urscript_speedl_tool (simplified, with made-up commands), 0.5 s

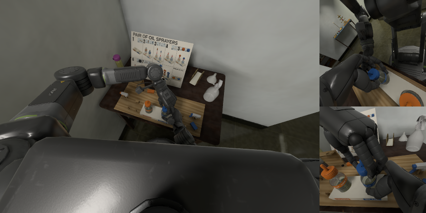R 38 617 251, -62 67 40, 55 0 84, 39, tips 14 18 125, 24 73 126, 7 72 126, -11 43 56, -22 42 51. L 31 548 253, -1 100 -1, -66 0 75, 41, tips 15 -19 124, 24 -75 125, 6 -75 125, -10 -41 65, -22 -39 60. Base. Head 4 64. Camera 1428, 0 90 44, 100 0 0

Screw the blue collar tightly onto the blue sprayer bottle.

right: speedl(in_tool([0.000, -0.001, 0.000, 0.00, 0.00, 0.00]), a=5)
right: rq_move(189)
right: set_thumb([0.003, 0.000, 0.000])
right: set_index([0.000, 0.000, 0.000])
right: set_middle([0.000, 0.000, 0.000])
right: set_ring([0.000, 0.000, 0.000])
right: set_little([0.000, 0.000, 0.000])
left: speedl(in_tool([0.000, -0.004, -0.001, 0.02, -0.02, -1.82]), a=5)
left: rq_move(147)
left: set_thumb([0.000, 0.000, 0.000])
left: set_index([0.000, 0.000, 0.000])
left: set_middle([0.000, 0.000, 0.000])
left: set_ring([0.000, 0.000, 0.000])
left: set_little([0.000, 0.000, 0.000])
set_base([0.000, 0.000, 0.000])
set_head([0.00, 0.00])
